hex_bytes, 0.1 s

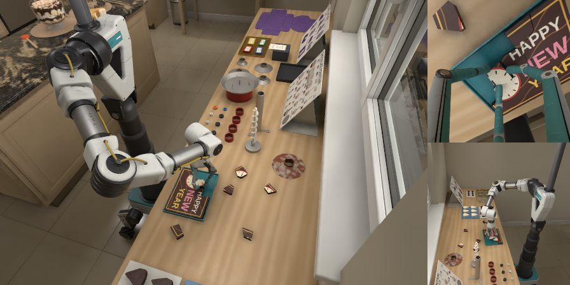R -109 969 690, -6 100 0, -99 -6 -14, 36, tips 0 -25 199, 19 12 199, -22 13 199. Base. Camera 1002, -4 72 69, 100 5 0

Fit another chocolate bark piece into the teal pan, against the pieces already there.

8078138077EA80B804E19800800800800800800800800800800800800
